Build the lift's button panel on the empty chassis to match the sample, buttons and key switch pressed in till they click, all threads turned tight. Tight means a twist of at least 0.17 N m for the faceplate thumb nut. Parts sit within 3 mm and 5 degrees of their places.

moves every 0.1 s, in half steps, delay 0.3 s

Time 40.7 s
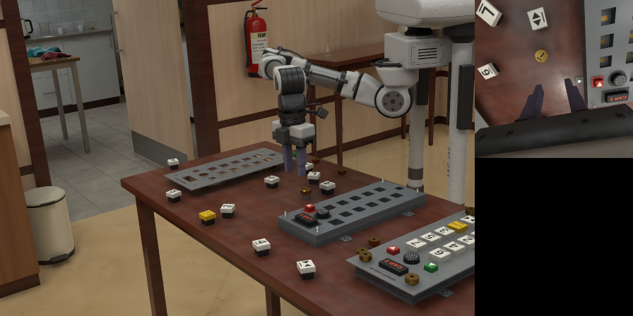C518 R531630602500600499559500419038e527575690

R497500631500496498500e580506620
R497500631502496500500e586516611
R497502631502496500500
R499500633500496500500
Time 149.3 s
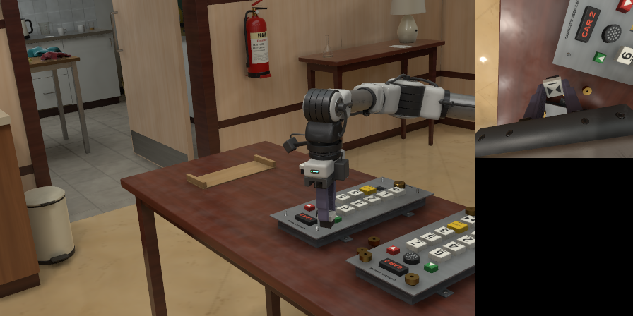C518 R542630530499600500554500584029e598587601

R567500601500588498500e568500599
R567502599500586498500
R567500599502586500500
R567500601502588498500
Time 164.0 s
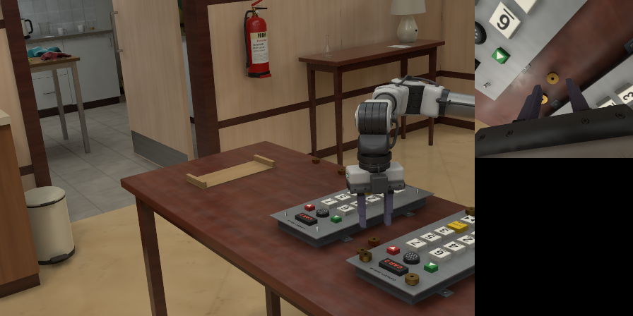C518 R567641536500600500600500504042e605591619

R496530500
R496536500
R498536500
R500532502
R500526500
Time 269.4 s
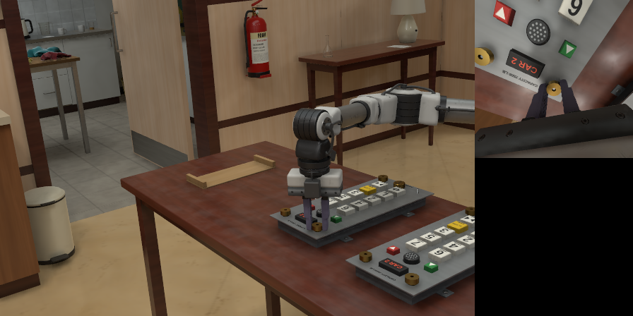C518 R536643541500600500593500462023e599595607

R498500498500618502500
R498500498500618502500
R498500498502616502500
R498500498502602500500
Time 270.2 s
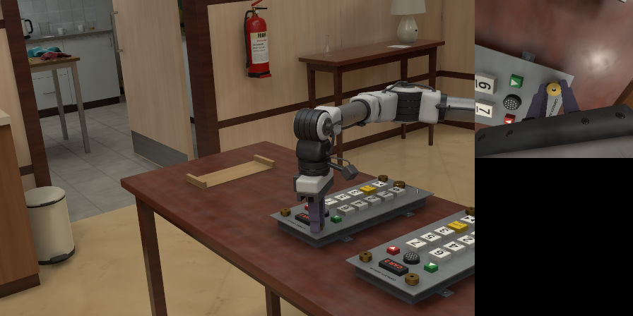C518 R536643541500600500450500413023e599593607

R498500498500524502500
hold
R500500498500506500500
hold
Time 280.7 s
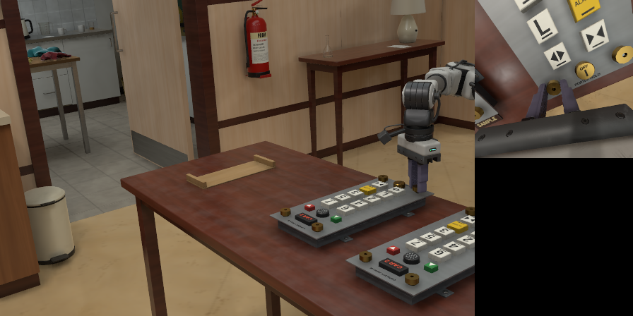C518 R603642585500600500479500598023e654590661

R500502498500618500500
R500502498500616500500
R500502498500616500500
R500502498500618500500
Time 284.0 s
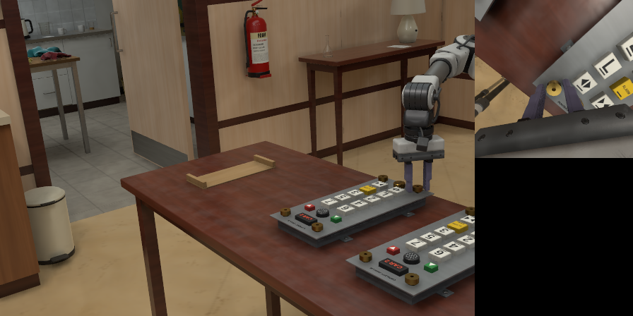C518 R603643586500600500401500490031e658573658

R500500500500382500500e489546507
R500500500500382500500
R500500500500384500500
R500500500500384500500
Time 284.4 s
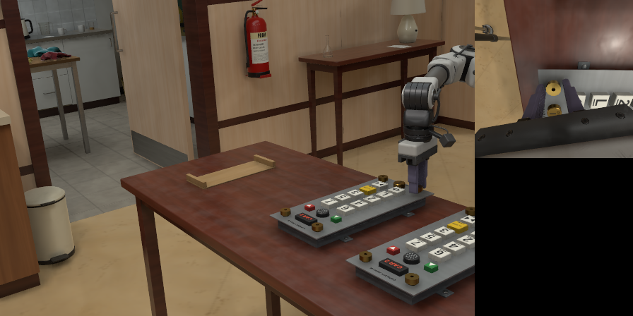C518 R603643585500600500440500420031e656580659

R500500500500382500500
R500500500500382500500
R500500500500384500500
R500500500500384500500
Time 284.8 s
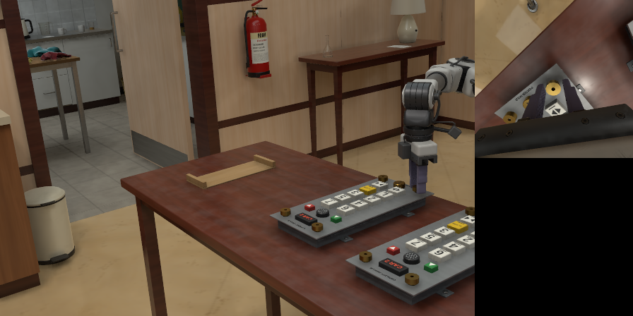C518 R603643585500600500523500403031e654589661

R500500500500384500500
R500502500500382498500e500502502
R500500500500382498500e500492500
R500500500500384500500
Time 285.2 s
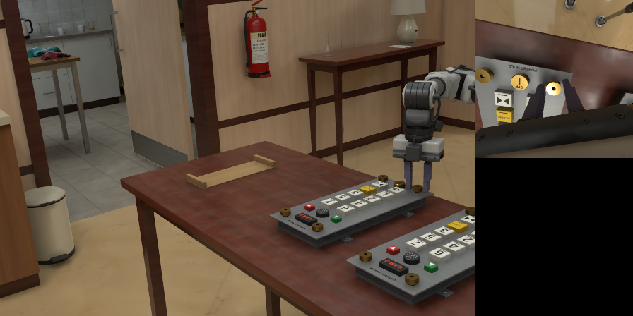C518 R603642585500600500589501455031e653595661

R500500500498384500500e500508500
R500500500500382500500e504490502
R500500500500382500500
R500500500500384500500
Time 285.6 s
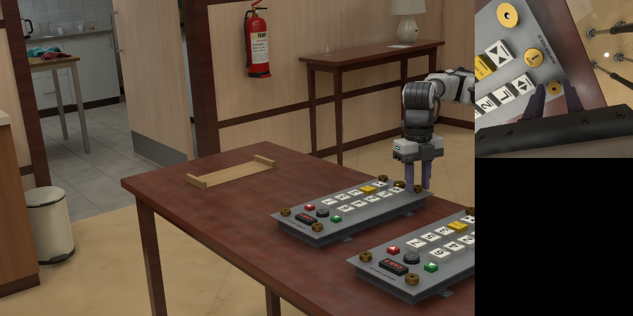C518 R603643585500600500592500540031e652596661

R500500500500384498500e500494500
R500500500500382500500e502482498
R500500500500382500500
R500500500500392500486
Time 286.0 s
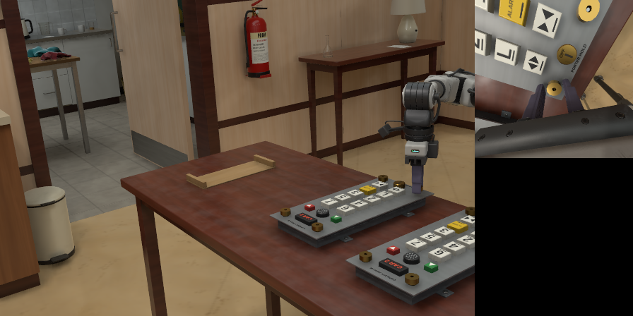C518 R603643585500600500529500596031e652598661

R500500500500432500500
R500500500
R500500500500496500500
hold
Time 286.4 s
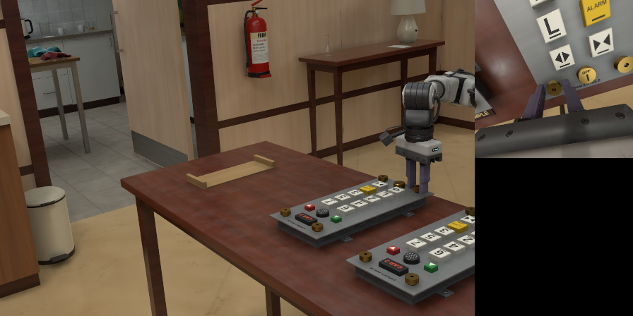C518 R603643585500600500451500587031e652598661

hold
R500500500500508500500
R500500500500548500500
R500500500500592500500
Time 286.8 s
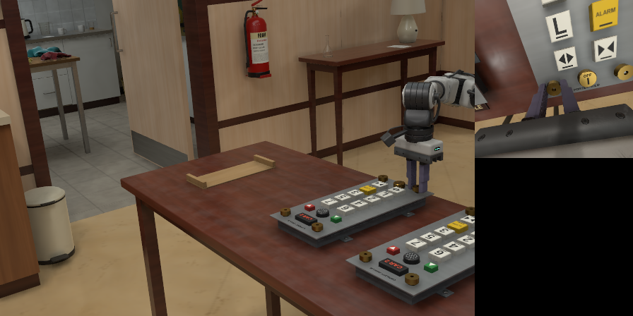C518 R603643585500600500446500584023e652599661

R500500500500614500500
R500500500500618500500
R500500500500616500500
R500500498500616500500
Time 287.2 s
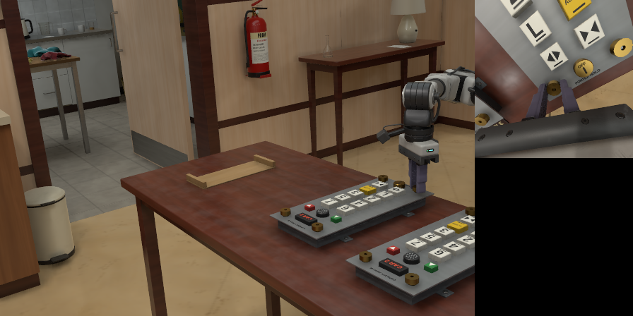C518 R603643585500600500489500599023e653596661

R500500498500618500500
R500500498500618500500
R500500498500616500500
R500500498500616500500
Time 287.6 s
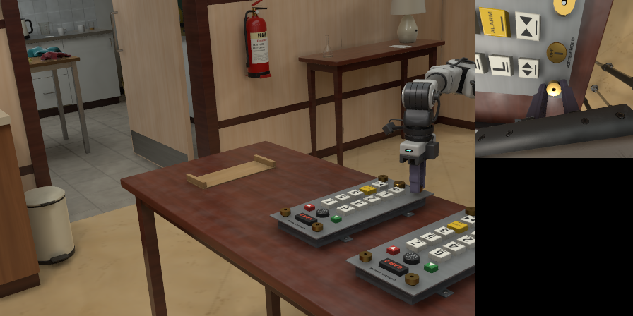C518 R603643586500600500569500572023e654590661

R500500498500618500500
R500500498500618500500
R500500498500616500500
R500500498500616500500
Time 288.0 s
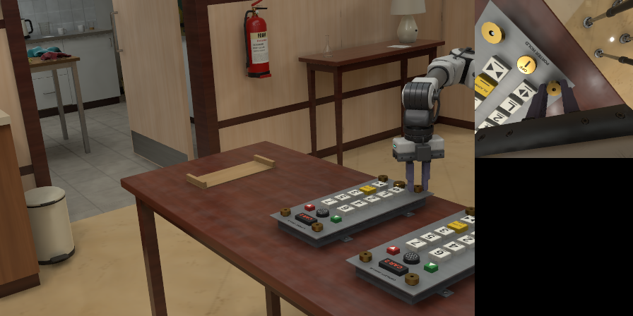C518 R603643586500600500600500493023e656582660

R500500498500618500500e499488494
R498500498500618500500e500494498
R498500498500616500500e496506500
R498500498500616500500e498502500
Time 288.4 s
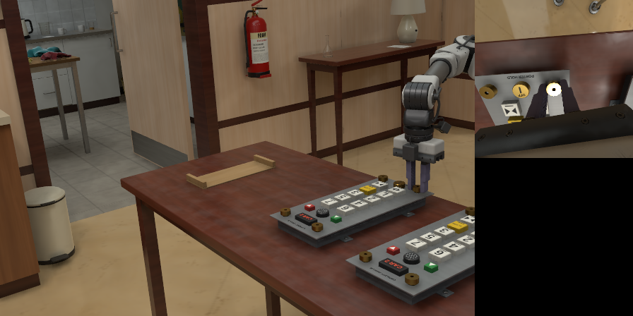C518 R603643586500600500567500426023e658574658

R498500498500616500500e500490496
R498500498502618500500e498500502
R498500500502618500500
R498500500500616500500e498508502
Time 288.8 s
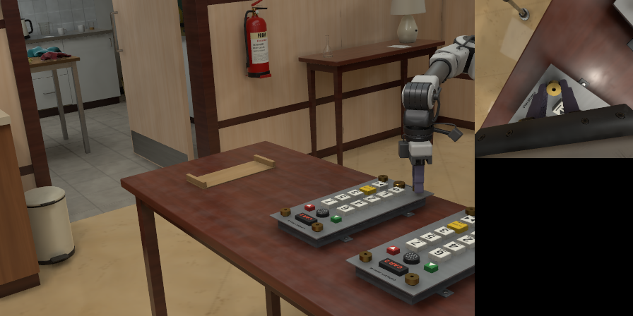C518 R603643585500600500476500403023e658574658

R500500500500616500500e500506502
R500500500500610500500
R500500500500570500500
hold
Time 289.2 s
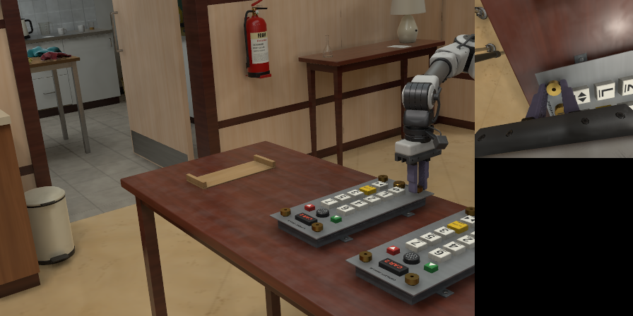C518 R603643585500600500410500456023e658573658

R500500500500504500500
hold
hold
R500500500500500500510
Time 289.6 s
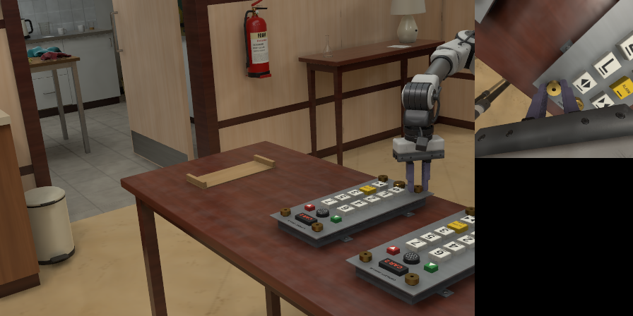C518 R603643585500600500400500496023e658570657

R500500500500500500508
hold
hold
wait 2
R500500500500492500500
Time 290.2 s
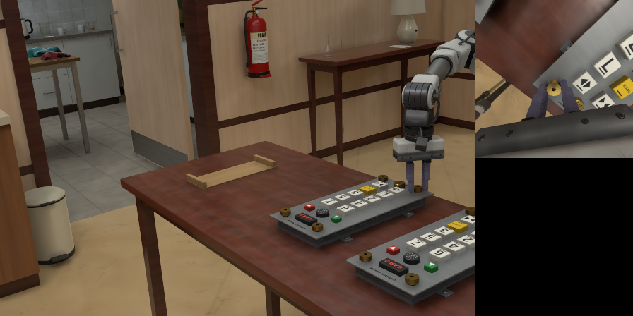C518 R603643585500600500400500496030e658570657

R500500500500450500500
R500500500500408500500e491540511
R500500500500388500500
R498500500500384500500
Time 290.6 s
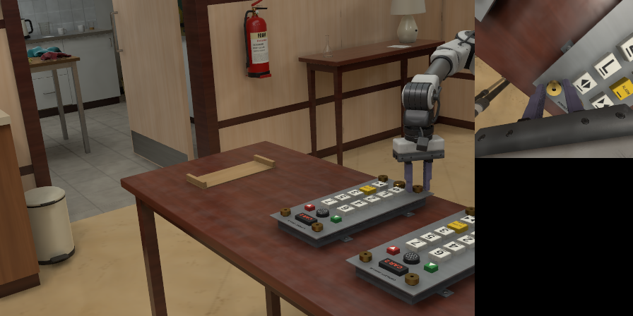C518 R603643585500600500401500490031e658570657

R500500500500382500500
R500500500500382500500
R500502500500384500500
R500502500500384500500
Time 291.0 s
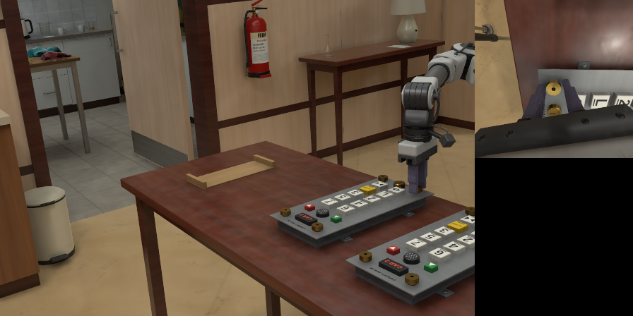C518 R603643585500600500440500420031e656579659

R500500500500382500500
R500498500500382500500e490540503
R500500500498384500500
R500502500498384500500
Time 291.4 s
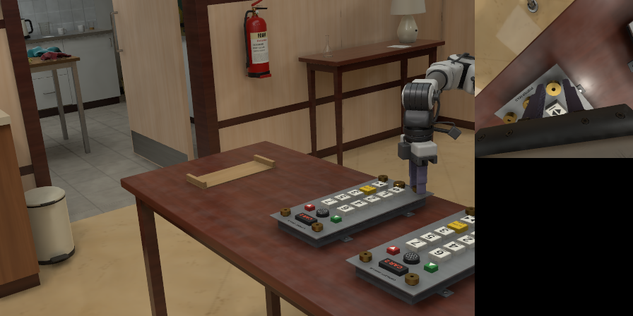C518 R603643585500600500523500403031e655586660

R500500500500384500500
R500500500500384500500
R500500500500382500500e500500500
R500500500500382500500e500488498
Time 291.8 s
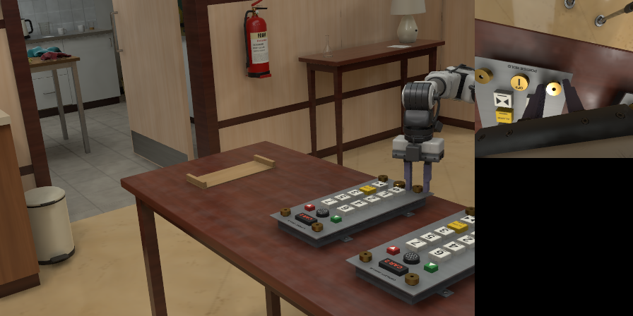C518 R603643585500600500589500455031e654594661

R500500500500384500500
R500500500500384500500
R500500500500382500500e502490500
R500500498500382500500
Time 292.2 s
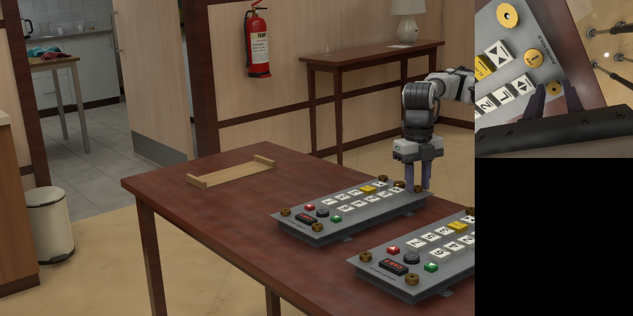C518 R603643585500600500592500540031e653596661

R500500500500384500500e498508500
R500500500500384498500e500494500
R500500500500384500500e502482498
R500500500500390500486
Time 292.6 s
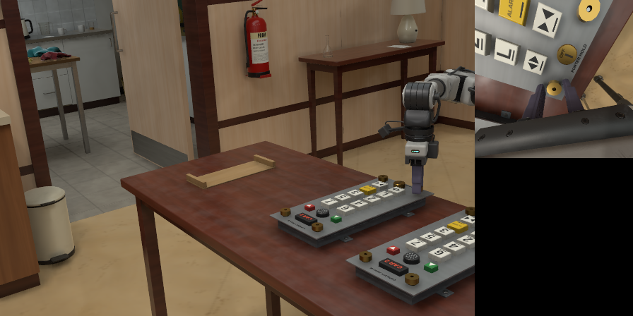C518 R603643585500600500528500596031e653596661

R500500500500430500500
hold
hold
R500500500500500500500
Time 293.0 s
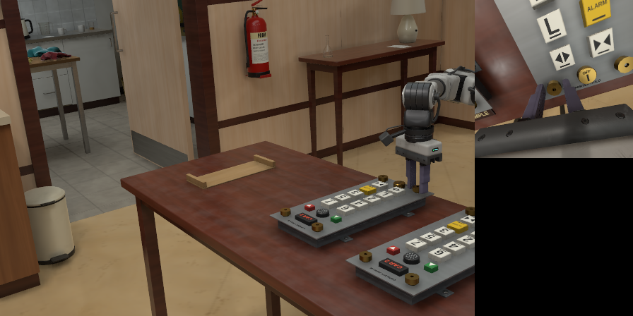C518 R603643585500600500450500587031e653596661

hold
R500500500500508500500
R500500500500548500500
R500500500500592500500
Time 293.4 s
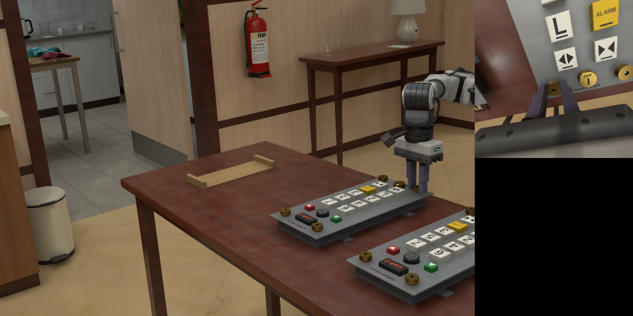C518 R603643585500600500447500585023e652597661

R500500500500614500500
R500500500500616500500
R500500500500616500500
R500500498500618500500
